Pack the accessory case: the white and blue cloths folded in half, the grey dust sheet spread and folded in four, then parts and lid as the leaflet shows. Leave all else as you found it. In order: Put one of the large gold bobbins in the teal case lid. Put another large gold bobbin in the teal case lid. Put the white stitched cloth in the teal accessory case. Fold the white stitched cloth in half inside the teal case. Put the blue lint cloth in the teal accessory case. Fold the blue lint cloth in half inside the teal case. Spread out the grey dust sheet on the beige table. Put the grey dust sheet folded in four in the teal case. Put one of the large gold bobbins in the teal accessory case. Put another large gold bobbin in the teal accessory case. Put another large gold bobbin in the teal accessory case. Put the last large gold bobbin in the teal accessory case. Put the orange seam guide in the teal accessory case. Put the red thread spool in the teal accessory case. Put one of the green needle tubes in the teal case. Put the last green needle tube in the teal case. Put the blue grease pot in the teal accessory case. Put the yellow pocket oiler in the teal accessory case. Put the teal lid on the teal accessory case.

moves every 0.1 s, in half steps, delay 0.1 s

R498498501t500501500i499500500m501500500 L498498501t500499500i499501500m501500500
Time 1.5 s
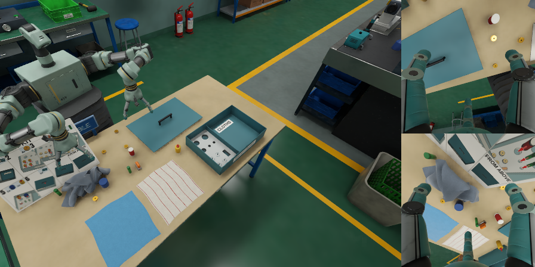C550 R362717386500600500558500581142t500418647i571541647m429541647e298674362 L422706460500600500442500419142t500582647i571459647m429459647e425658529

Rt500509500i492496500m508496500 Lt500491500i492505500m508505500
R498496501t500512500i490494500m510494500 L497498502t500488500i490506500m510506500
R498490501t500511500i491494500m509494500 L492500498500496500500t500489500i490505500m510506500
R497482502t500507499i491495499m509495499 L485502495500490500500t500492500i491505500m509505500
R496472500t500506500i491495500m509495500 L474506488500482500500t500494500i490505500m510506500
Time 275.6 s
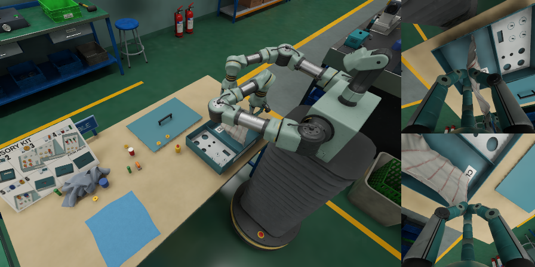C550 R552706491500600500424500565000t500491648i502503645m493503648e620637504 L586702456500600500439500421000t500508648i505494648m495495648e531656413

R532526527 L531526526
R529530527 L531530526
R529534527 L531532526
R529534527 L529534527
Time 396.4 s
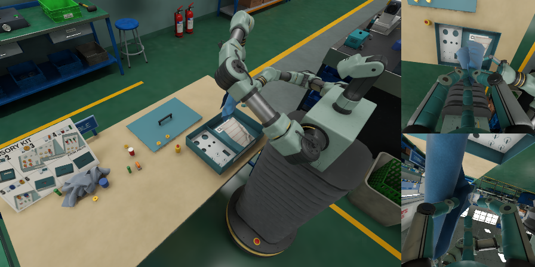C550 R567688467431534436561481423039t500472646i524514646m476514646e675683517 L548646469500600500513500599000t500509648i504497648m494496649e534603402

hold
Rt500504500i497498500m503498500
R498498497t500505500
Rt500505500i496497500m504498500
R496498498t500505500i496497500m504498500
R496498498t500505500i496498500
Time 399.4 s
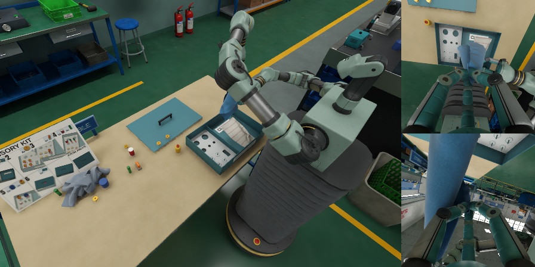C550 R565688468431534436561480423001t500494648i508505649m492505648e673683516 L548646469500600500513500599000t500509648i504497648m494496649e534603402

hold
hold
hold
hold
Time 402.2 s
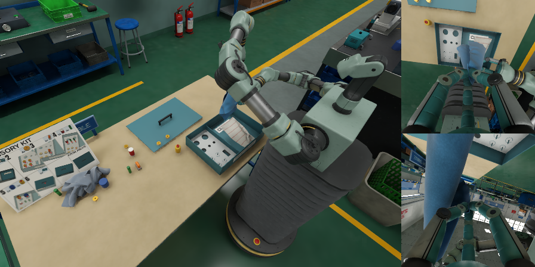C550 R565688468431534436561480423001t500494648i508505649m492505648e673683516 L548646469500600500513500599000t500509648i504497648m494496649e534603402

hold
hold
hold
hold
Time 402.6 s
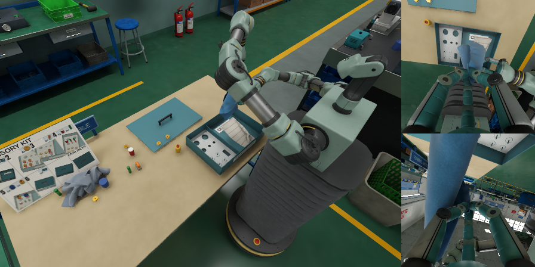C550 R565688468431534436561480423001t500494648i508505649m492505648e673683516 L548646469500600500513500599000t500509648i504497648m494496649e534603402

hold
hold
hold
hold
R503498498502500499500 L502500496
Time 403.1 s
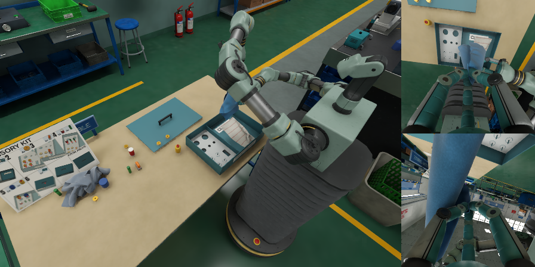C550 R565688468431534436561480423001t500494648i508505649m492505648e673683516 L548646469500600500513500599000t500509648i504497648m494496649e534603402

R508498497501502494500 L503502501500504500500
R515498498502504489500 L504504502500506500500
R523498499505508482500 L507508507500508500500
R531498500508510479500 L509510511502510499500
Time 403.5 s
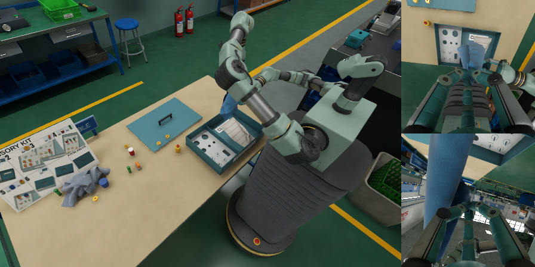C550 R566688468431537438559479422001t500494648i508505649m492505648e674682517 L548647470500600500515500599000t500509648i504497648m494496649e534603402

R536500501510510475500 L511512514503512501500
R538500500509510473500 L510512515501514502500
R539500501508512471500 L510514515501514502500
R538500500508512471500 L509516513500514500500
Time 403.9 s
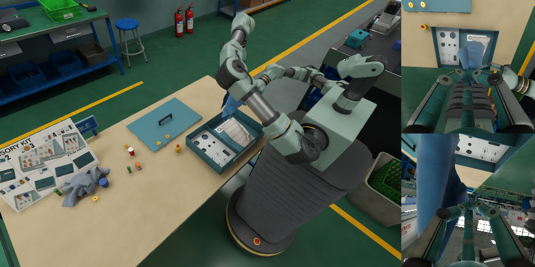C550 R572689468434549444551474418001t500494648i508505649m492505648e677675519 L549649473499600500522500598000t500509648i504497648m494496649e535604404

R538500500509512470500 L510516515500514500500
R536498496509512470500 L510516515500512500500
R533496493508514471500 L510516515500512500500
R534494490507516470500 L510518515502512499500
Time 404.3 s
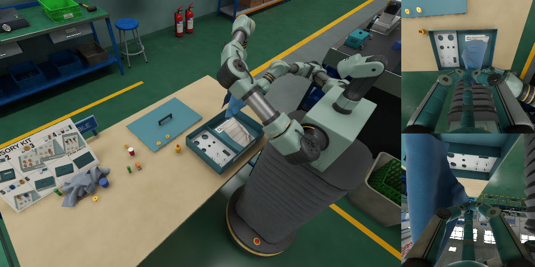C550 R578690469439562451540470413001t500494648i508505649m492505648e678669521 L551653476500600500529500596000t500509648i504497648m494496649e536606407

R532490487505520471500 L511518517502514499500
R532490487507520470500 L510520520500514500500
R531490485507520470500 L510520520500514500500
R531490485507520470500 L510520520500514500500
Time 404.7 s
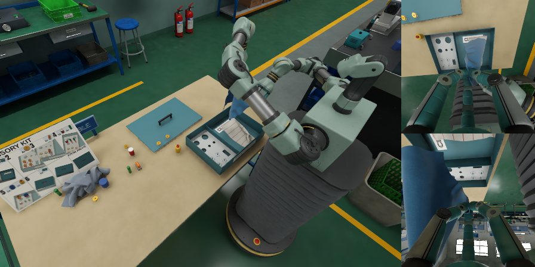C550 R584689467446574459525467409001t500494648i508505649m492506648e677662523 L553656480500600500537500593000t500509648i504497648m494496649e538608411

R530488483505522471500 L511520517500514500500
R530488483505522471500 L511520517501512502500
R526488486505522471500 L511522517501512502500i484510489
R524488485506522472500 L512522519502512499500
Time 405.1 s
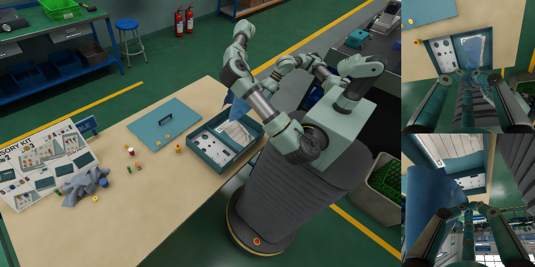C550 R589688466455583467508467406001t500494648i508505649m492506648e672656524 L554660483500600500544500590000t500509648i504497648m494496649e540610414

R519486485506524472500 L510520520502512499500
R516484488507526474500 L510520520502512499500
R513482487505528475500 L511520517500512500500
R513482487505528475500 L511520517500512500500
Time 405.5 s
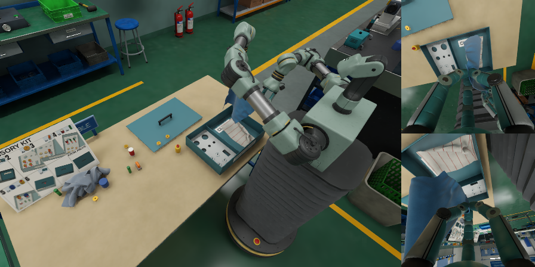C550 R593686464464590476489470405001t500494648i508505649m492506648e665650523 L556664487500600501550499587000t500509648i504497648m494496649e542613418

R513484487505528475500 L511520517500512500500
R512484490507526477500 L512520519501512502500
R511484491507526477500 L511520517501512502500
R511484491507526477500 L511522517500512500500
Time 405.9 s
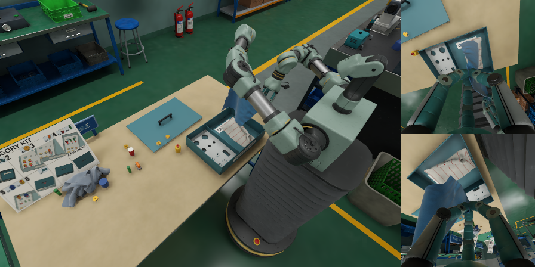C550 R595684463474595483470476408001t500494648i508505649m492506648e658643522 L558668491500600500556500583000t500509648i504497648m494496649e544615421

R508484490506528480500 L510522515500512500500
R506486494507528481500 L509520513500510500500
R504486495508528483500 L510520512502508499500
R503488498508526483500 L510520512502508499500
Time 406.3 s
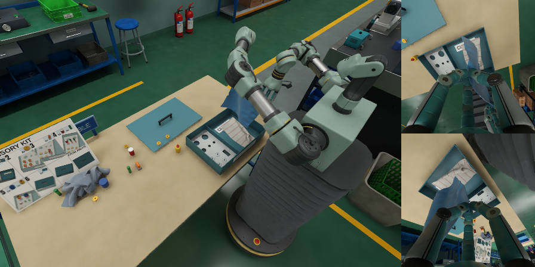C550 R597682462483598490453483413001t500494648i508505649m492506648e651638520 L560672494500600500561500579000t500509648i504497648m494496649e547618424

R503488498508526483500 L509520511502508499500
R503488498506526484500 L508520512501508502500
R503488498507526486500 L508520512501508502500
R502488496507524486500 L506518510500508500500
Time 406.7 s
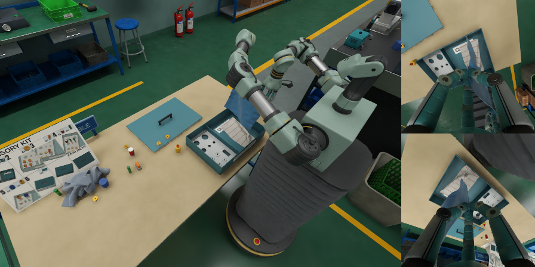C550 R597680463492600496439492421001t500494648i508505649m492506648e646634518 L561675497500600501565500576000t500509648i504497648m494496649e548620426

R501490497507520488500 L507516507500506500500
R501492497505516490500 L506512506500506500500
R501494497503512493500 L504508502
hold
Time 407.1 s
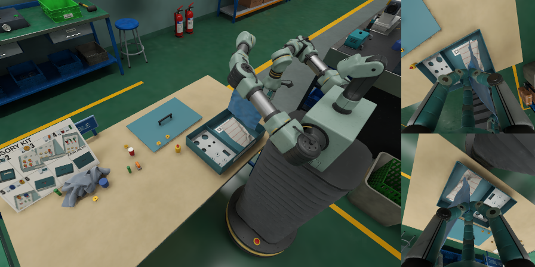C550 R598679463499600500430499428001t500494648i508505649m492506648e642631516 L562678499500600500567500574000t500509648i504497648m494496649e550622429

hold
hold
hold
hold
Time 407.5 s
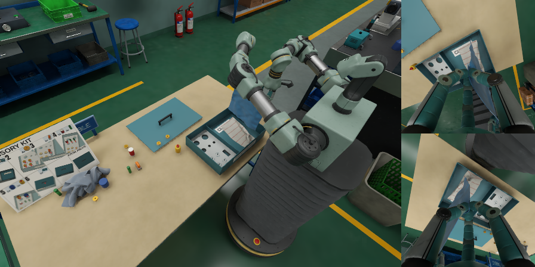C550 R598679463500600500429500430001t500494648i508505649m492506648e642630516 L562679499500600500568500574000t500509648i504497648m494496649e551623429

hold
hold
hold
hold
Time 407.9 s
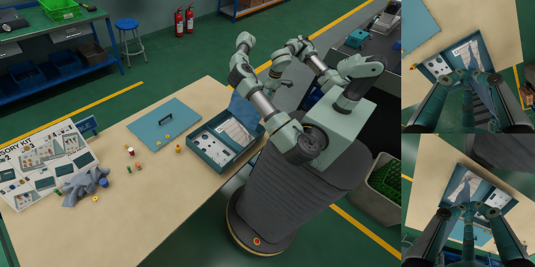C550 R598679463500600500429500430001t500494648i508505649m492506648e642630516 L562679499500600500568500574000t500509648i504497648m494496649e551623429

hold
hold
hold
hold
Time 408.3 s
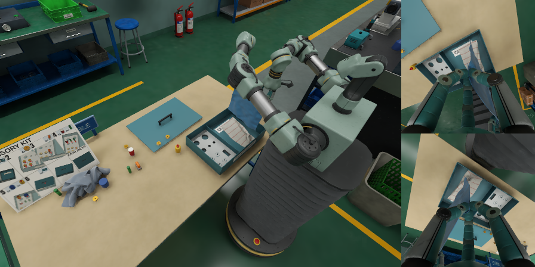C550 R598679463500600500429500430001t500494648i508505649m492506648e642630516 L562679499500600500568500574000t500509648i504497648m494496649e551623429

hold
hold
hold
hold
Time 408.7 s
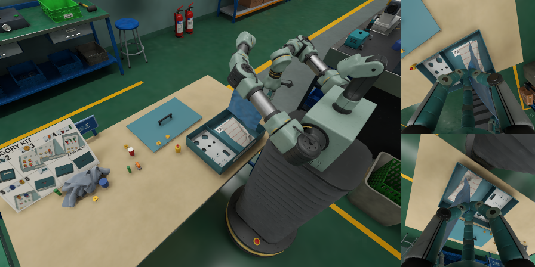C550 R598679463500600500429500430001t500494648i508505649m492506648e642630516 L562679499500600500568500574000t500509648i504497648m494496649e551623429

hold
L501498494
R501500494 L501500494
R501506494 L501506494
R502512492500498500500 L502512492500498500500e496522505
R502522492 L502520489e491526501
R502528489502496499500 L502528489500496500500
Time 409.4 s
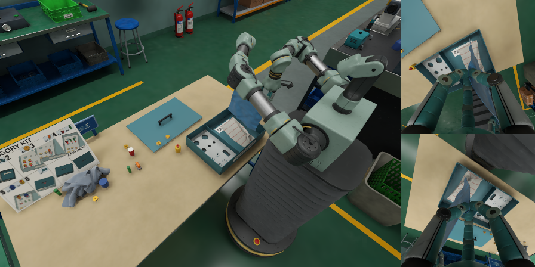C550 R598680463499600500429499430001t500494648i508505649m492506648e642631516 L562680499500600500567500574000t500509648i504497648m494496649e550624429

R501534487 L501532487
R502534485500496500500 L503534486500496500500
R499534484 L499534484
R495534482500498500500 L495534482
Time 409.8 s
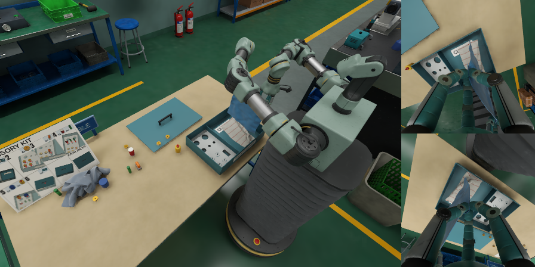C550 R598686461500600500430500428001t500494648i508505649m492506648e640635516 L563686497500600500566500575000t500509648i504497648m494496649e548628428

R490534480 L489534479500498500500
R483534477 L484534475
R481532474 L480534472
R477532472 L477532472
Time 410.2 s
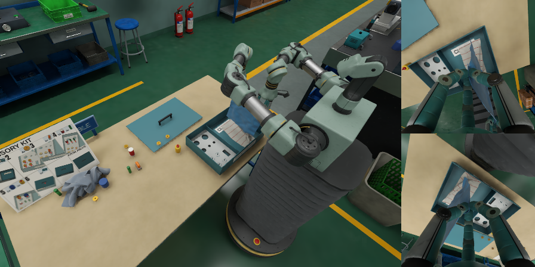C550 R596692459500600500431500428001t500494648i508505649m492506648e637639515 L561692494500600500565500576000t500509648i504497648m494496649e544631426

R477530472 L477530472
R475530471 L476528470
R475526471 L475526471
R475526468 L473526470
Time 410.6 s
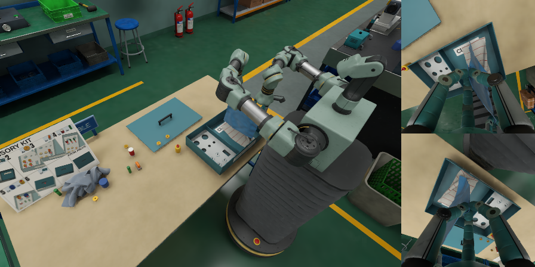C550 R592698454500600500431500428001t500494648i508505649m492506648e631643512 L557698490500600500565500576000t500509648i504497648m494496649e539635423

R475524468 L473524470
R473524470 L473524470
R473526470 L473526470
R476530470 L476530470
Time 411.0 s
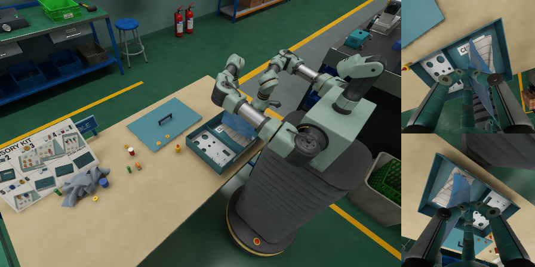C550 R587702450500600500431500428001t500494648i508505649m492506648e625646509 L552702486500600500565500576000t500509648i504497648m494496649e534637418

R477532472 L476532470
R477534472 L477534472
R477534475 L476534473
R478536473 L478536473
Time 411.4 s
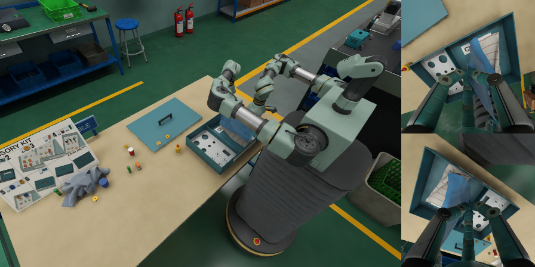C550 R583708445500600500431500428001t500494648i508505649m492506648e620650505 L547708481500600500565500576000t500509648i504497648m494496649e530641414

R478536473 L478536473
R478536473 L478534473
R478536473 L478534473
R478536473 L478536473
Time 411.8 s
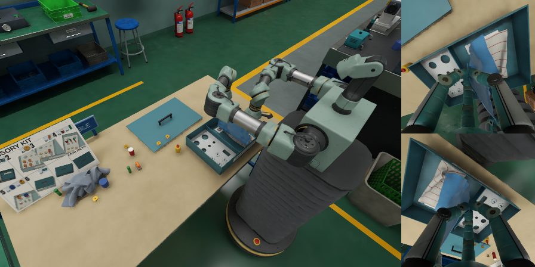C550 R579715441500600500431500428001t500494648i508505649m492506648e616655501 L543715477500600500565500576000t500509648i504497648m494496649e526645410

R478534473 L477536475
R479534475 L479534475
R483528480 L483528480
R488522484 L488520484
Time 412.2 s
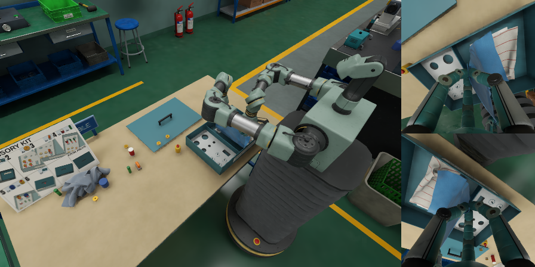C550 R575721437500600500431500428001t500494648i508505649m492506648e612659496 L539721473500600500565500576000t500509648i504497648m494496649e524648406

R494512490 L494512490
R498506494 L498506494
hold
hold
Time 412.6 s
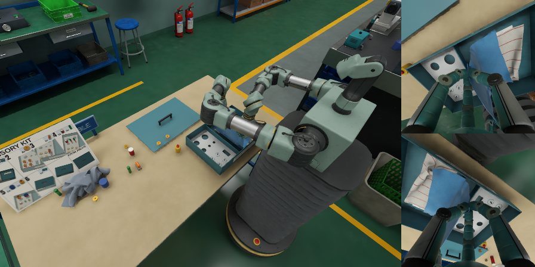C550 R573724436500600500431500428001t500494648i508505649m492506648e610662494 L537724472500600500565500576000t500509648i504497648m494496649e523650404

hold
hold
hold
hold
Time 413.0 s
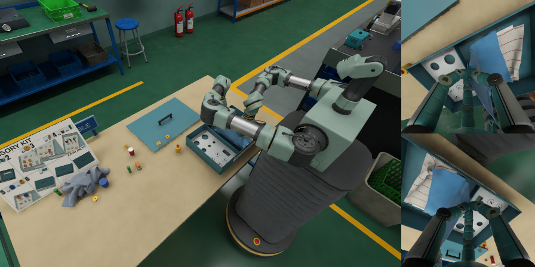C550 R573724436500600500431500428001t500494648i508505649m492506648e610662494 L537724472500600500565500576000t500509648i504497648m494496649e523650404

R503498501 L503496501
hold
hold
R504498500
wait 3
R503498501 L504498500
R504502502 L506504501500498500500
R505508504 L507510503
R507514507 L506518506500496500500
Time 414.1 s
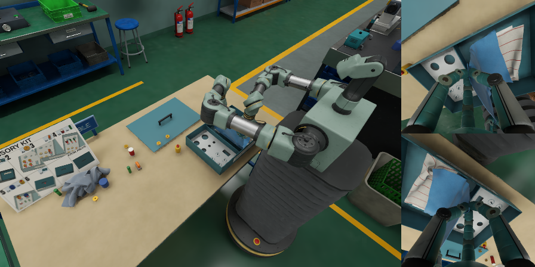C550 R573724436500600500431500428001t500494648i508505649m492506648e611662495 L538724472500600500565500576000t500509648i504497648m494496649e523650404

R510518508 L507522507500494500500
R512522511500502500500 L508526509501492502500
R514524515 L512528511501492502500
R519526519499504498500 L516530514501492502500
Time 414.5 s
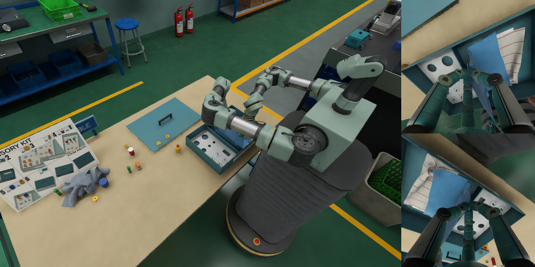C550 R574727437500600500431500428001t500494648i508505649m492506648e612664495 L538727473500600500563500578000t500509648i504497648m494496649e524653406

R522526524497504499500 L519530519503490501500
R526526526496506498500 L524530523503490501500
R528526529496506498500 L526530526504488502500
R531526530497506495500 L527530528502488503500
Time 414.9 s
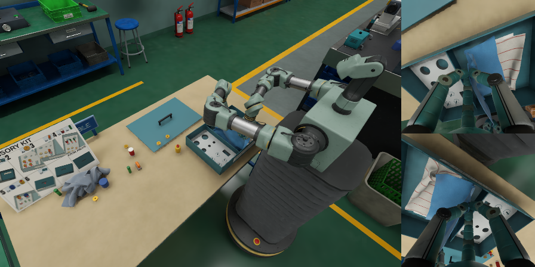C550 R577732441501600499429500430001t500494648i508505649m492506648e616668499 L541733476500600501558499581000t500509648i504497648m494496649e526657409

R529526531 L527532528502488503500
R528528529498504497500 L526532526504490502500
R527528528498504497500 L525532524504490502500
R526530526498506497500 L523534521504490502500e528538522
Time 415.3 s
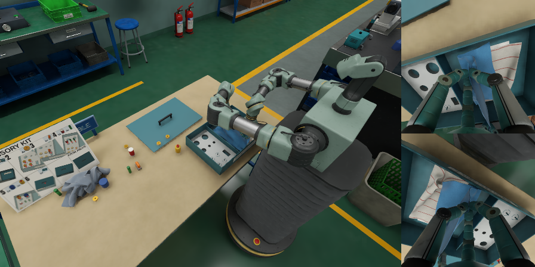C550 R582736446503600497427500431001t500494648i508505649m492506648e623671503 L545739481498600502553499585000t500509648i504497648m494496649e531662413

R524530523498504497500 L520534520504490502500
R523530521498504497500 L519534519504492502500
R523528521496504498500 L519534519503492501500
R523528521 L521534518501492502500
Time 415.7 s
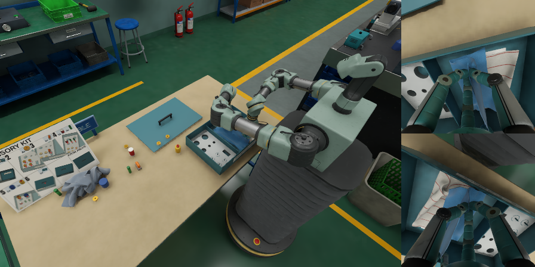C550 R586742450505600496425501433001t500494648i508505649m492506648e628674505 L549745485497600504548498588000t500509648i504497648m494496649e535667416

R523528521498504497500 L519534519501492502500
R522528519 L519534519502492503500
R521528518498504497500 L518532517504492502500
R517524515 L515526512503492501500
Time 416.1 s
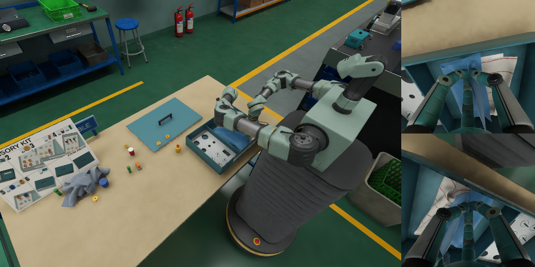C550 R590747454506600494424501435001t500494648i508505649m492506648e634677507 L552751488496600504544498590000t500509648i504496648m494496649e540672420

R515518512 L513520509503494501500
R509510506499502498500 L508512505
R507504503
hold
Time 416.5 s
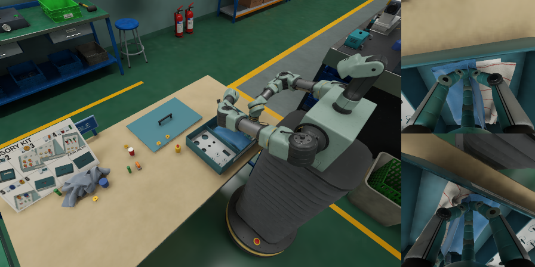C550 R592751457507600493423501436001t500494648i508505649m492506648e638680509 L554755491495600506540497591000t500509648i504496648m494496649e543675421

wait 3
R501498497
R500498496
hold
R500498496 L500496496
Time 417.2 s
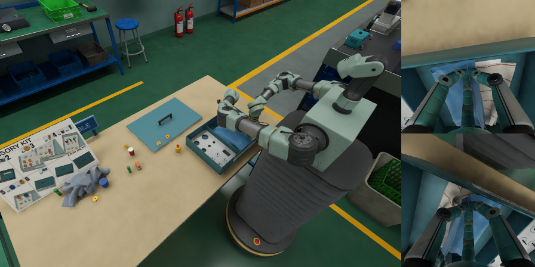C550 R592751457507599492423501436001t500494648i508505649m492506648e638680509 L554756491495600506540497591000t500509648i504496648m494496649e543675421

hold
hold
hold
R503498498 L503498501
R506498501 L504498502
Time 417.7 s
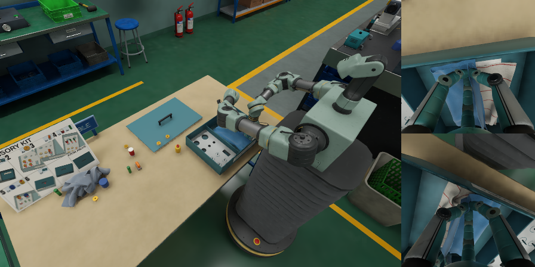C550 R592751457507599492423501436001t500494648i508505649m492506648e638680508 L554756491495600506540497591000t500509648i504496648m494496649e543675421

R507498503 L507498503
R507498503m517489489 L507496503
R507496503t500510494i486492491m512491492 L506496501t500489494i489507492m513508491
Rt500504497i493496495m506495496 L504496502t500495497i497503496m505504495
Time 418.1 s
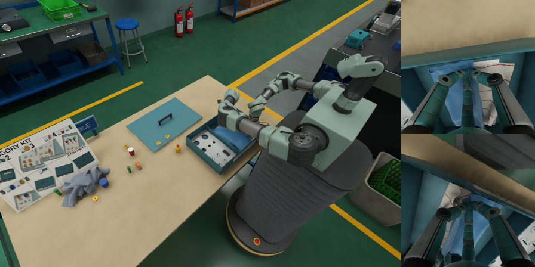C550 R593751457507599492423501436001t500494648i508505649m492506648e638680509 L555756491495600506540497591000t500509648i504496648m494496649e544675422

R507494503t500492498i504502497m496501498 L504496502t500506499i508496499m494497498
R507492503t500498499i499499498m501499499 L507496503t500500499i504500499m499500498
R508490505t500489499i506503498m493503499 L507494503t500508499i512496500m491496499
R506488506t500495500i504502500m496502500 L508494502t500503500i505498501m496498500
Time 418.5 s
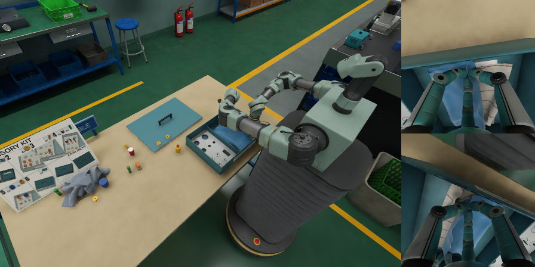C550 R594751458507599492423501436005t500490647i509505646m491506647e639679510 L555756492495600506540497591005t500511647i509495646m491494647e545675423

R505488504t500491500i508505500m492504500 L507492503t500510500i509495500m491495500
R505488504 L508492502t500504500i503498500m496498500
R507490503 L507490503t500506500i505496500m494497500
R507490503t500499500 L507490503
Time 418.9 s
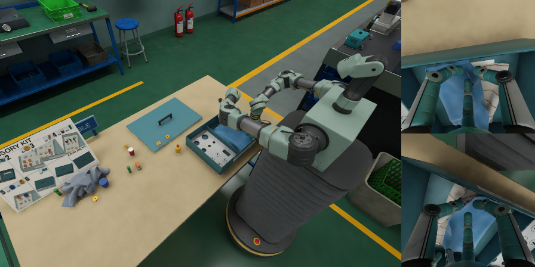C550 R595749459507599492423501436023t500480647i517510646m483509647e640678511 L556755493495600506540497591022t500520647i517491646m483490646e546675424

R506488501 L506488501i503498500
R503486501e499486506 L504486500
hold
hold
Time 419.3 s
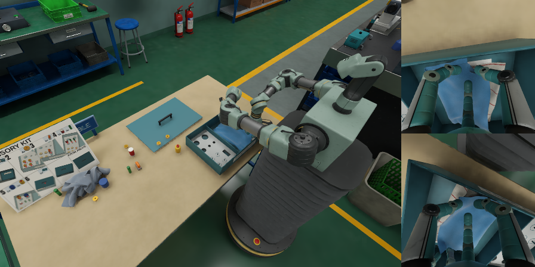C550 R596747460507599492423501436025t500479647i518511646m482510647e641677511 L557753494495600506540497591029t500523647i520488647m480489646e546674424

hold
hold
hold
hold
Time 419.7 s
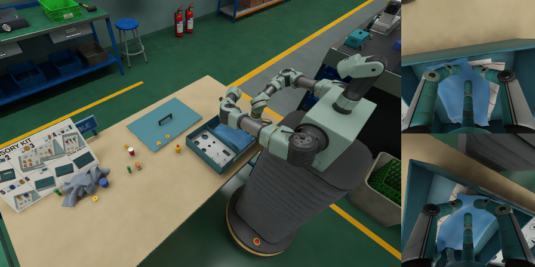C550 R596747460507599492423501436025t500479647i518511646m482510647e641676512 L557753494495600506540497591030t500523647i520488647m480489646e546673424

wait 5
R501496497 L501496497
R501492497 L502494499
R502486499 L506494501
R502478499 L507490503
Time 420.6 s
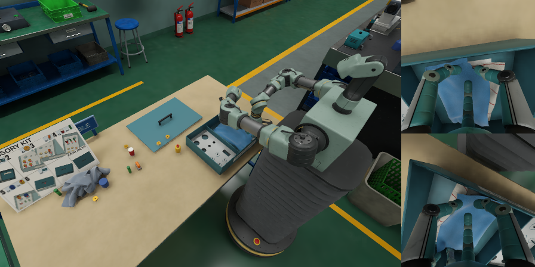C550 R596747460507599492423501436025t500479647i518511646m482510647e641676512 L557753494495600506540497591030t500523647i520488647m480489646e546673424

R503472501 L509488504
R502468499 L508478505
R502466499 L507470503
R502464499 L506460501
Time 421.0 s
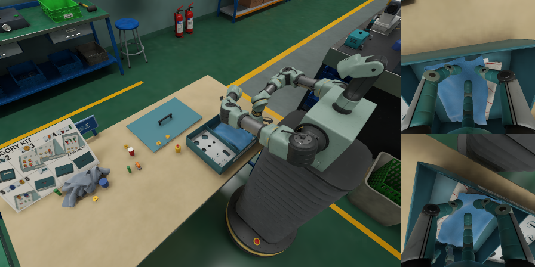C550 R596743460507599492423501436025t500479647i518511646m482510647e641674513 L558752495495600506540497591030t500523647i520488647m480489646e547672425

R503460498 L504450500
R502452499 L503440498
R502442499 L502430496
R501430497 L502418496
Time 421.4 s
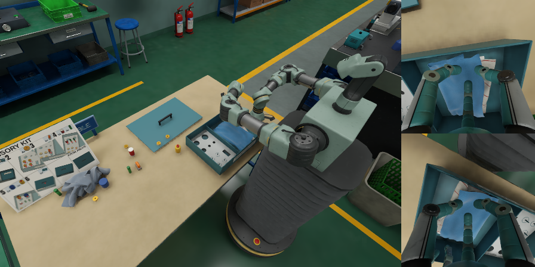C550 R596737460507599492423501436025t500479647i518511646m482510647e641670514 L559744496495600506540497591030t500523647i520488647m480489646e545668426

R501422497 L501406497
R501418497 L501398497
R501418497 L501398497
R501430497 L502412496
